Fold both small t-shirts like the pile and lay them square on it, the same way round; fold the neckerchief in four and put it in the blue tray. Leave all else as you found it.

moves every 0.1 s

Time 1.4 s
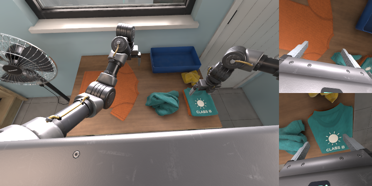C561 R597658336500600500600500506110e640567300 L485635375500600500600500506110e461606306

hold
B500500505
B500500519
L499500500 B500500537
R497499501 B500500551
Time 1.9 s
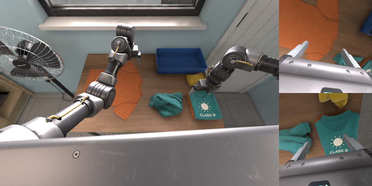C561 R597658336500600500600500506110e641567298 L485635375500600500600500506110e462606307

L496501500 B500500560
R497499501 L497500500 B500500562
B500500558
B500500547
R502500499 B500500532
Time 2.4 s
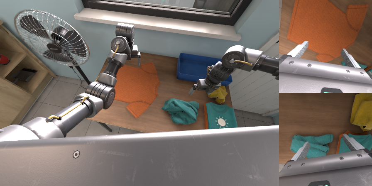C561 R597657337500600500600500506110e641567299 L485635375500600500600500506110e462606306

B501500514
R503500498 L503500500 B508500503
L503500500 B522500499
B535500499
B540500500
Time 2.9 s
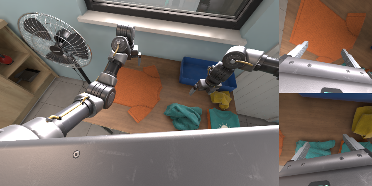C561 R597657337500600501600500506110e640567302 L485635376500600501600500506110e460606308

B532500500
B518500500
hold
hold
R500497491
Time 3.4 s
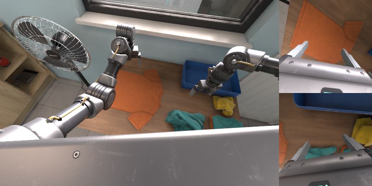C562 R597658334500600500600500506110e641566297 L485636373500600499600500506110e460606302

hold
hold
hold
hold
hold
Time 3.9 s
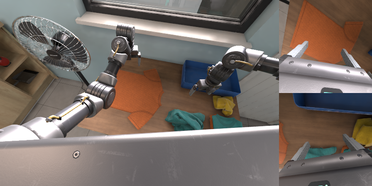C562 R597658336500600500600500506110e640567299 L485636375500600499600500506110e461606305

R500497496
hold
hold
R500498502e500497500 L500498502e500497500
R500489500e500489500 L500489500e500489500
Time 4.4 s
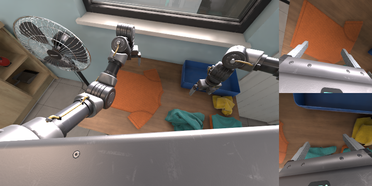C561 R597658336500600500600500506110e640567300 L485636375500600499600500506110e461606305

R500480498e500481500 L500479499e500481500
R500474498e501476500 L500474499e500477501
R500474499e501477500 L499474499e500477501
R500476501e500478500 L499476500e500478500
R499481500e499480500 L500481500e500479499
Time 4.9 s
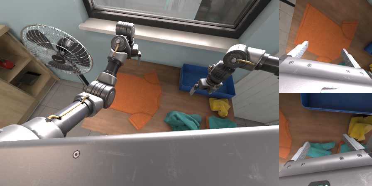C561 R597656336500600500600500506110e640567300 L485634375500600500600500506110e461606306

R499488500e499485501 L501488500e500483499
hold
hold
hold
hold
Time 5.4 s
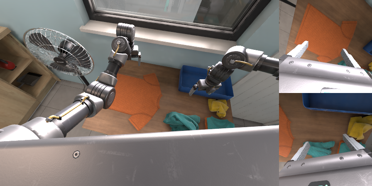C561 R597658336500600500600500506110e640567300 L485636375500600500600500506110e461606306

hold
L497501498501500500500
L494504497502501500495
L500500500500500500500
hold
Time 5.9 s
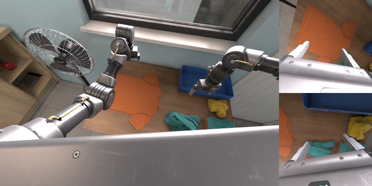C561 R597657336500600500600500506110e640567301 L485636375500600501600500506105e460607305

hold
hold
hold
hold
L498501500
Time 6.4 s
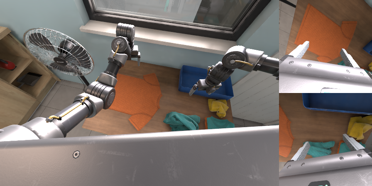C561 R597657336500600500600500506110e640567301 L485636375500600500600500506105e461606306

L496507500501502499500
L500500500500500500500
hold
hold
hold
hold
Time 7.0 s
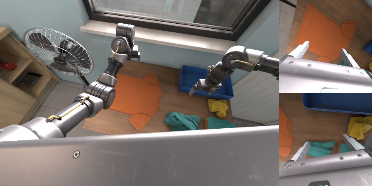C561 R597658336500600500600500506110e640567300 L485636375500600500600500506105e460606306

L500500500500500500460
L499501501501500500460
L499503503503500500500
L498506505505499500500
L497509506507498500485
L495512507510498500500
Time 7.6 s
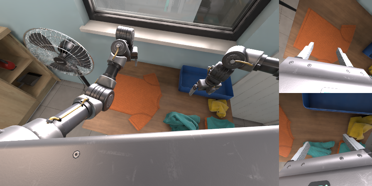C561 R597658336500600500600500506110e640567300 L484639377500600508600500508076e459608305

L493516507512498500518
L490518506513498500500
L487520503513499500500
L483520498510501500494
L478519492506503500489
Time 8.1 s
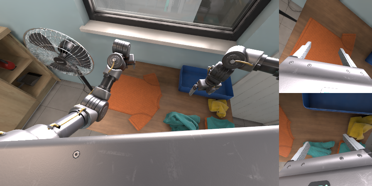C561 R597657336500600500600500506110e640567300 L478648379499596527600499509085e451618296

L473519486504504500500
L470520480504504500495
L467520475504504500500
L465519472504504500494
L465519470504504500500
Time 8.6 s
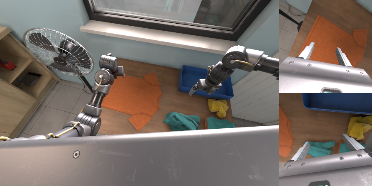C561 R597657336500600500600500506110e640567300 L462658367502594534600498501072e442631280

L467520470503504501495
L470520471502504501500
L473520472500505501494
L475520473499505501500
L476520473497505501494
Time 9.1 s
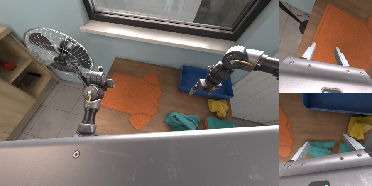C561 R597657336500600500600500506110e640567300 L447668353503594535600499493055e439638260

L476520472497505501500
L477519471497506501494
L478520470496506501500
L479519470496506501495
L480518471497505501500
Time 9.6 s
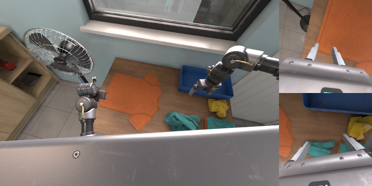C561 R597657336500600500600500506110e640567301 L437677339506595530599499483044e445641248

L482517473497504501497
L485514477497504501500
L489511482498503501500
L493507488499502501500
L496505492499501500500
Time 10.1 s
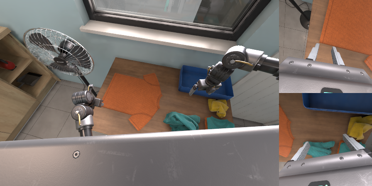C561 R597657336500600500600500506110e640567300 L431683328506596526597500477041e450641241

L498502496
hold
hold
hold
R497502501501499500500
R489507505503497500500
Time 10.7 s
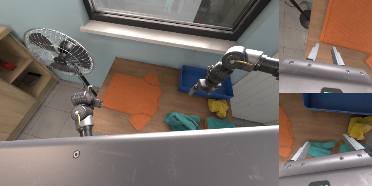C561 R596658337500600501600500507110e640567301 L430684327506597525597500477041e450641240

R476514509505495501500
R462522512508492502500e484523510
R448528514511490503500e479533510
R435532512514490504500e473541509
R423533508516492506500e468547507
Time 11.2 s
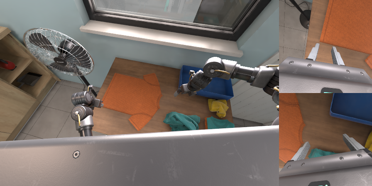C561 R572671343494598518598502522110e631580305 L430684327506597525597500477041e450641240

R411532500517493507500e462555502
R406528492516497508500e457561494
R405523483515501508500e452564485
R409518473513506507500e449565476
R416512463510510506500e447563467
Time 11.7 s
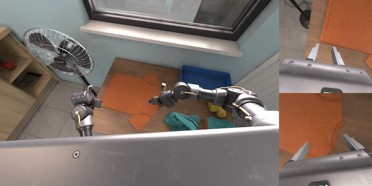C561 R527683335483590541597508522110e608610302 L430684327506597525597500477041e450641240

R429506456505514504500e447557459
R442503450500517502500e448550454
R454500447496518500500e449541453
R464498446493518497500e453532454
R473496448491516496500
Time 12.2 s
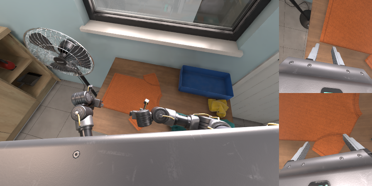C561 R502684310496592539599508493110e582634279 L430684327506597525597500477041e450641240

R481496450489514496500
R487495458490511496500
R491496467491509497500 L500500500
R494497479494505498500
R497499490497502499500e494501496
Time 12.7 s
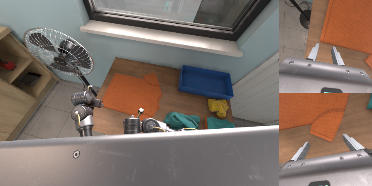C561 R496682293506597525597500477110e568640262 L430684328507597525597500477041e451641241

hold
hold
hold
hold
R501501500499500500491 L500501501499500501497
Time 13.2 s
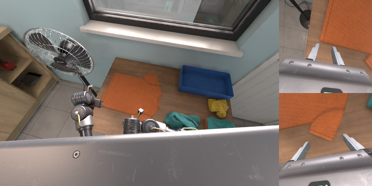C561 R496683292506597525597500477110e568640263 L430684328506597525597500477041e450641240

R501503501497500500471 L501503502497500501500
R501507502495500501500 L503506504495500501500
R501509502494500502464 L504508505494500501500
R502511502493500502500 L504510504493500502500
R502512502493500502479 L503511504492500502500
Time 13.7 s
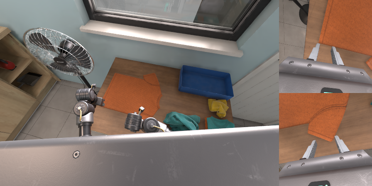C561 R497687293504599515597500477054e566641256 L432688329504599516597500477038e443641244

R502514502493500502500 L503512503492500502500
R502514502493500502492 L503513503493500502497
R502516502493500502500 L502514502493500502500
R502516502493500502497 L501514502493500502500
R502513501494500501500 L502512502494500501500
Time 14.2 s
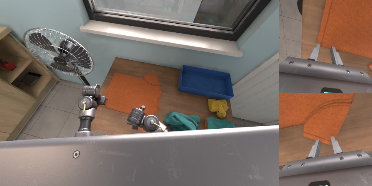C561 R498694294500600502597500477036e561642248 L433695331500600503597501477035e437641251

R501510500496500501500 L501509501496501501500
hold
L500501499499500500500
hold
hold
L500500501
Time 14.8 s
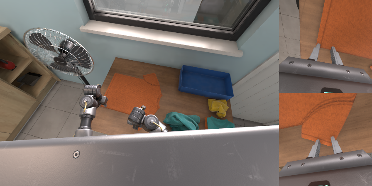C561 R498696294500600500597500477036e559642247 L433696331500600500597500476035e437640253

R500501501 L500501501
R500502500 L500502500
R500503500 L500502500
R500503500 L500503500
R500503500 L500503500
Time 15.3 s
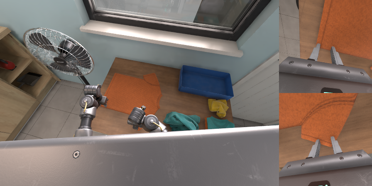C561 R498697294500600500597500477036e560642247 L433697331500600500597500476035e436640254

R501503500 L500503500
R501503500 L500503500
R500503500 L500503500
R500503500
hold
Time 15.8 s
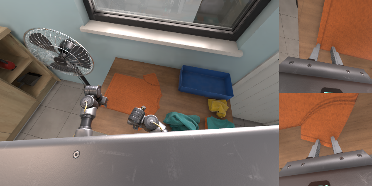C561 R498698295500600500597500477036e560642248 L433698331500600500597500476035e436640254

hold
L500502500
hold
hold
R500502500 L500503500
R500502500500500499496 L500503500500500500496
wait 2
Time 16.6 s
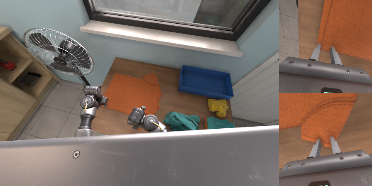C561 R498698295500600501597500477032e560642248 L433698331500600501597501476031e436640254

L500502499
R501503500
L500503499
hold
hold
R501502500
hold
R501503500
hold
hold
hold
hold
hold
hold
hold
hold
R501502500
hold
R500503500
hold
hold
hold
hold
hold
R501502500
hold
hold
R501503500
hold
hold
hold
L500504499
hold
L500503499
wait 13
R501502500500500500495 L500503499499500500495
hold
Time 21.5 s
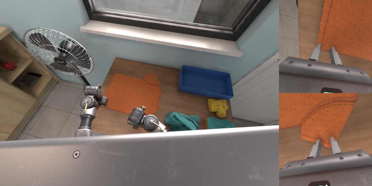C561 R498698295500600501597500477032e560642248 L433698331500600501597501477031e436640254

R500503500
R500503500
R500503500499500499495 L500503500499500500496
hold
L500503500500500500497
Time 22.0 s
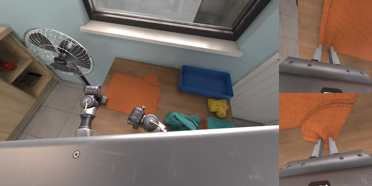C561 R498698295500600500597500477022e559642248 L433698331499600500597501477023e436640254

R501502500500500500500
R501503500500500500496 L500503499500500500497
hold
hold
hold
R501502500500500500495 L500503500499500500496
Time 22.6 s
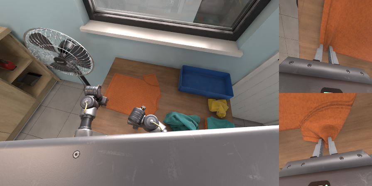C561 R498698295500600500597500477018e560642248 L433698331499600501597501477018e436640254

hold
R500503500 L500503500499500500497
hold
R500503500500500499496 L500503499500500500497
hold
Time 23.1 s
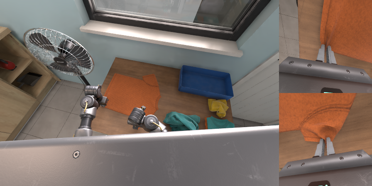C561 R498698295500600501597500477010e560642248 L433698331499600500597501477008e436640254

hold
hold
R501503500499500500497 L500503500499500500497
hold
R501503499500500500503 L500503500499500500503
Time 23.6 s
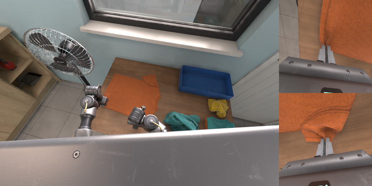C561 R498698295500600500597500477005e559641248 L433698331499600500597501477005e436640254

hold
R501503500500500499495 L500503500500500500495
hold
hold
hold
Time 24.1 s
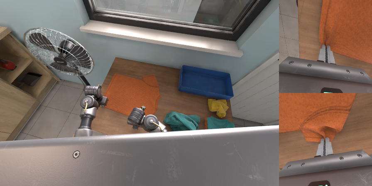C561 R498698295500600501597500477003e560642248 L433698331499600500597501477003e436640254

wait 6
R501501500 L500501499
R501498500 L500500500
R502492501501500499500 L500497500499500499500
R502486502502500499500 L500493501
R502481505503500499500 L501490502
R502479507504500499500 L501489504
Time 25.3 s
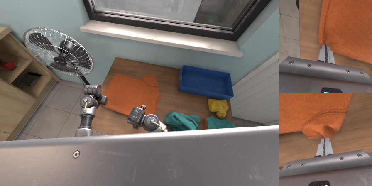C561 R499693296501600503597500477003e561642248 L433696331500600499597500477003e437640254

R503478511504500499500 L502489506
R504479514504500499500 L502489507
R505480517503500499500 L502490508
R505482518503500499500 L502490508
R505484520 L502491509
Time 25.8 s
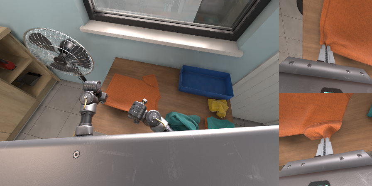C561 R501683303502600509597500477003e561641253 L434691335500600499597500477003e437639258

R506486521502500499500 L503492510
R506487523 L503494510
R507489523 L503494511499500500500
R507491523 L503495511498500500500
R507491524499500500500 L503495511498500500500
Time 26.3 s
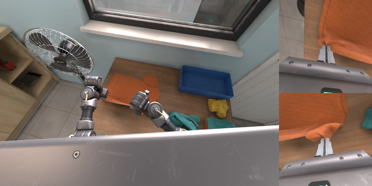C561 R504677314503599511597499477003e558640258 L435687340500600498597500477003e437638264

R507493525 L503496512498500501500
R507496525499500500500 L503497512498500501500
R507498525499500501500 L503498512497500501500
R507498524498501501500 L503499511497500500500
R506499521 L503499510497500500500
